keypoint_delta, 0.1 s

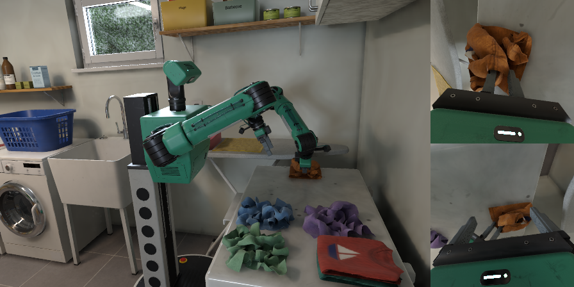R 245 426 1396, 41 91 -9, 23 -1 97, 110. L 394 504 1317, 16 78 60, -22 62 -75, 23. Base. Camera 551, -2 26 97, 100 6 0

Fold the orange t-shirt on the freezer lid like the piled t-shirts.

R500500500 L498491491500501499500501500 B500500500
